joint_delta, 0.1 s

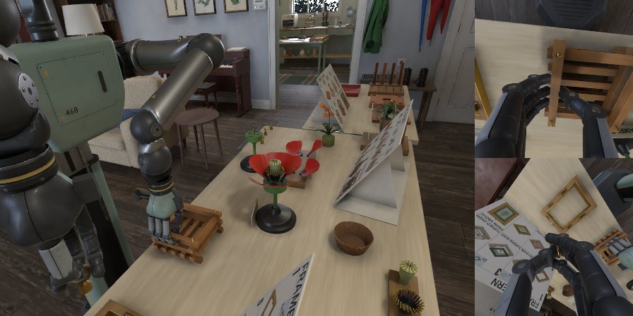R joints 138 49 -134 98 -81 27 -11, 525 -374 321, 1 0 -100, -77 64 -1, 0, tips 0 0 143, 23 -4 143, 0 8 146, -23 -6 143. L joints 97 -3 -114 101 -63 1 103, 402 -79 78, 1 -3 -100, 0 100 -3, 10, tips 0 16 145, 23 -12 146, 0 -12 147, -23 -12 146. Torso joints 746. Base. Camera 834 -500 607, -40 79 -48, 91 41 -7

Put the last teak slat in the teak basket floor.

R500500500500500500500501t500507497i500500500m500487494r500500500 L499492502490498504499490t500486494i500507497m500510496r500508497 B500500500
